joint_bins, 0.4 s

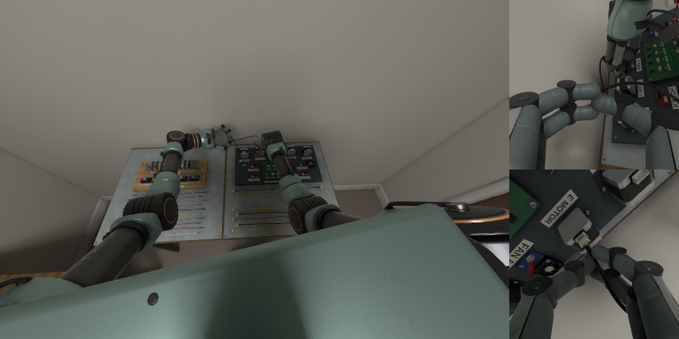R joints 21 -8 68 -8 -55 -40, 662 -175 103, 56 1 -83, 60 68 42, 0, tips 0 -7 146, 12 6 147, -12 1 147. L joints 39 -5 41 68 -68 -44, 658 -27 218, 25 -91 -34, -79 1 -61, 0, tips 0 6 129, 12 -3 130, -12 -2 130. Torso joints 889. Base. Camera 120 -15 812, 50 -11 -86, -22 -98 0

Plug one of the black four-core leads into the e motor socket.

128 129 125 129 131 128 0 128 138 123 128 121 125 128 121 124 129 128 127 128 128 128 0 128 128 128 128 128 128 128 128 128 128 128 128 128
